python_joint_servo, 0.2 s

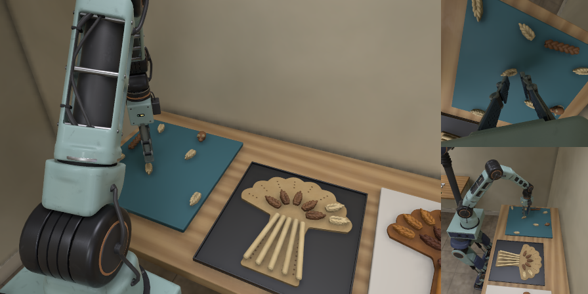R joints -11 34 22 105 -18 44 -86, 459 229 76, 1 0 -100, 79 61 1, 30. Torso joints 386. Base. Camera -148 -301 674, 72 35 -60, 43 -90 -1
arm.servo_j([-0.190, 0.592, 0.386, 1.828, -0.306, 0.774, -1.493])
arm.gripper.move(0.030)
torso.move(0.386)
base.move(0.000, 0.000, 0.000)

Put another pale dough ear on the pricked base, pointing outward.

arm.servo_j([-0.237, 0.658, 0.469, 1.746, -0.377, 0.819, -1.673])
